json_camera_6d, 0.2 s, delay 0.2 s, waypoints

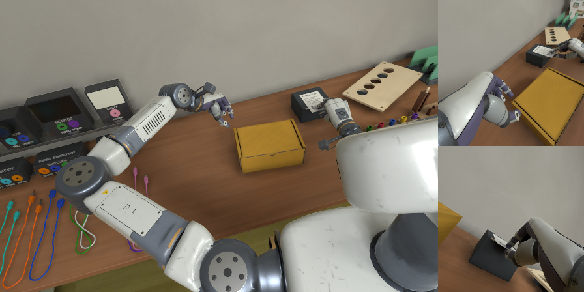R 376 -138 952, -9 -20 98, -22 -95 -21, 0, tips 15 37 124, 16 53 126, 6 43 69, -10 41 61, -22 40 55. L 34 -88 864, 56 66 50, -33 73 -60, 18, tips 15 -23 124, 15 -69 125, 7 -44 74, -10 -40 66, -22 -39 59. Base. Camera 736, -14 -67 -73
{"right": {"position": [0.376, -0.138, 0.952], "rotation": [-0.971, 0.236, -0.040, -0.222, -0.951, -0.215], "gripper": 0.000, "thumb": [0.015, 0.037, 0.124], "index": [0.016, 0.053, 0.126], "middle": [0.006, 0.043, 0.069], "ring": [-0.010, 0.041, 0.061], "little": [-0.022, 0.040, 0.055]}, "left": {"position": [0.034, -0.088, 0.864], "rotation": [0.760, -0.173, -0.626, -0.329, 0.728, -0.601], "gripper": 0.018, "thumb": [0.015, -0.023, 0.124], "index": [0.015, -0.069, 0.125], "middle": [0.007, -0.044, 0.074], "ring": [-0.010, -0.040, 0.066], "little": [-0.022, -0.039, 0.059]}, "base": [0.000, 0.000, 0.000]}

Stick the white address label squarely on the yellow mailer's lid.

{"right": {"position": [0.373, -0.144, 0.931], "rotation": [-0.971, 0.236, -0.040, -0.223, -0.952, -0.211], "gripper": 0.001, "thumb": [0.015, 0.042, 0.124], "index": [0.017, 0.047, 0.124], "middle": [0.006, 0.043, 0.069], "ring": [-0.010, 0.041, 0.061], "little": [-0.022, 0.040, 0.055]}, "left": {"position": [0.034, -0.087, 0.864], "rotation": [0.760, -0.174, -0.626, -0.329, 0.728, -0.601], "gripper": 0.018, "thumb": [0.015, -0.023, 0.124], "index": [0.015, -0.069, 0.125], "middle": [0.006, -0.044, 0.075], "ring": [-0.010, -0.040, 0.066], "little": [-0.021, -0.039, 0.060]}, "base": [-0.001, 0.000, 0.000]}
